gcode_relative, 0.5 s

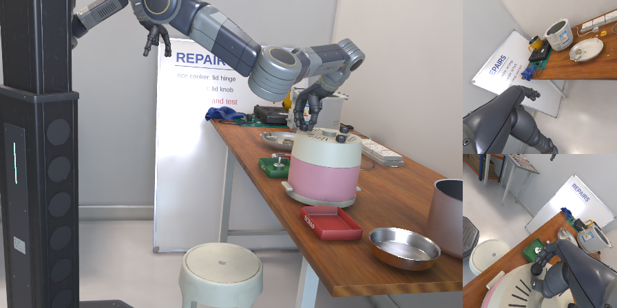R 456 -425 212, -1 0 -100, 50 86 0, 28, tips 15 26 124, 24 70 126, 6 69 125, -10 43 56, -22 42 51. L 513 216 348, 0 0 -100, -100 0 0, 96, tips 15 12 123, 23 -106 124, 6 -106 125, -10 -40 66, -21 -39 60. Base. Camera -701 -907 460, 81 51 -28, 55 -83 9

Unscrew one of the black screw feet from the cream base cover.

T1 G91 G1 X-0.9 Y2.6 Z0.7 A-0.6 B0.3 C-56.9 S29.5
T1 M100 (middle) 0.0 1.0 0.0
T1 M100 (ring) 0.5 -1.0 2.5
T2 G91 G1 X-0.2 Y0.1 Z0.1
